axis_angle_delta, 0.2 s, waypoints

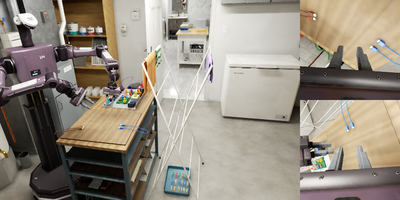R 561 71 242, 27 59 -76, 11 -80 -59, 29. L 537 238 168, 1 -37 -93, 60 74 -29, 29. Base. Camera 1638 -641 848, -57 70 -43, 78 62 -4

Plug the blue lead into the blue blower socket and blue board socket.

right position: -0.3 -0.1 0.5; rotation: 0.23 0.45 -0.87 15.0
left position: 1.6 0.6 -1.0; rotation: 0.38 0.25 0.89 11.4
base: 0.0 0.0 0.0
